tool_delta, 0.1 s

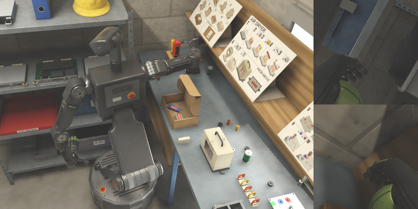R 391 1201 2029, 33 89 31, 25 -40 88, 72, tips 15 3 125, 21 90 125, 4 90 125, -13 90 122, -27 92 108. L -533 1657 1364, -37 68 64, -19 61 -77, 65, tips 15 -7 124, 21 -87 125, 4 -87 125, -13 -87 122, -27 -89 109. Base. Camera 2121, 3 67 74, 100 -4 0

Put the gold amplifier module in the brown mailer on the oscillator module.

R502489503504503485499t500500500i500500500m500500500r500500500l500500500 L500500500500500500501t500500500i500500500m500501500r500500500l500500500 B500500500
